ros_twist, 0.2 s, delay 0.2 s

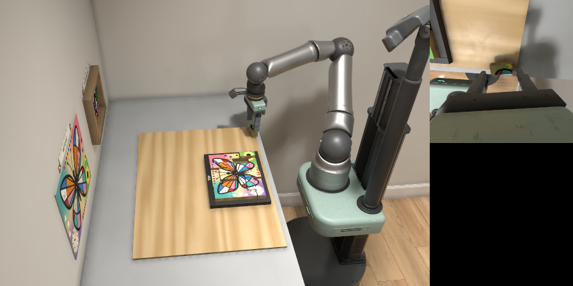R 307 -189 58, 0 0 -100, 17 -99 0, 68. Base. Camera 597 1153 1066, -8 -77 -63, -100 10 1

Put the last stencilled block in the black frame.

twist: {linear: {x: 0.000, y: -0.001, z: -0.038}, angular: {x: 0.00, y: 0.00, z: 0.00}}
gripper: {position: 0.068}
cmd_vel: {linear: {x: 0.000, y: 0.000}, angular: {z: 0.00}}
